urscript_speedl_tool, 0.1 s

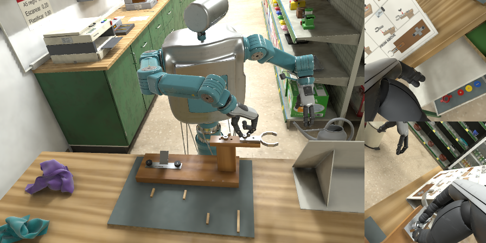R 139 598 731, -1 100 0, 100 1 3, 3, tips 14 34 123, 16 60 124, 7 44 65. L 433 730 978, -1 99 13, -4 -13 99, 96, tips 15 12 123, 21 -106 124, 4 -106 125. Base. Camera 812, -8 58 81, 99 13 0

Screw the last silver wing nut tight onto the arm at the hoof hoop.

speedl(in_tool([-0.002, -0.005, -0.003, 0.01, 0.01, 1.69]), a=5) # right
rq_move(255) # right
set_thumb([0.000, 0.000, 0.000]) # right
set_index([0.000, 0.000, 0.000]) # right
set_middle([0.000, 0.000, 0.000]) # right
speedl(in_tool([0.000, 0.000, 0.000, 0.00, 0.00, 0.00]), a=5) # left
rq_move(0) # left
set_thumb([0.000, 0.000, 0.000]) # left
set_index([0.000, 0.000, 0.000]) # left
set_middle([0.000, 0.000, 0.000]) # left
set_base([0.000, 0.000, 0.00])
